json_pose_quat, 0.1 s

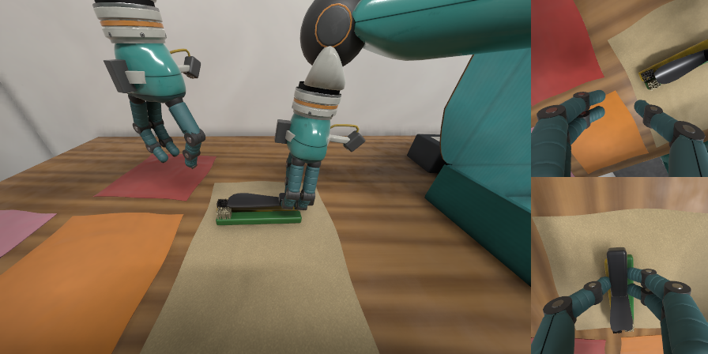R 450 -46 852, 1 12 -99, -100 -2 -1, 17, tips 0 -18 145, 12 16 146, -12 16 146. L 461 144 930, 8 0 -100, -48 -88 -4, 36, tips 0 27 145, 12 -26 146, -12 -26 147. Base. Head 0 33. Camera 197 0 1058, 84 0 -55, 0 -100 0
{"right": {"position": [0.450, -0.046, 0.852], "rotation": [0.045, -0.712, 0.699, 0.041], "gripper": 0.017, "thumb": [0.000, -0.018, 0.145], "index": [0.012, 0.016, 0.146], "middle": [-0.012, 0.016, 0.146]}, "left": {"position": [0.461, 0.144, 0.930], "rotation": [0.012, -0.968, 0.248, -0.037], "gripper": 0.036, "thumb": [0.000, 0.027, 0.145], "index": [0.012, -0.026, 0.146], "middle": [-0.012, -0.026, 0.147]}, "base": [0.000, 0.000, 0.000], "head": [0.001, 0.578]}

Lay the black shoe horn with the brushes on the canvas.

{"right": {"position": [0.450, -0.048, 0.851], "rotation": [0.045, -0.711, 0.700, 0.041], "gripper": 0.002, "thumb": [0.000, -0.006, 0.140], "index": [0.012, 0.005, 0.143], "middle": [-0.012, 0.006, 0.143]}, "left": {"thumb": [0.000, 0.028, 0.145], "middle": [-0.012, -0.027, 0.147]}, "head": [0.003, 0.577]}
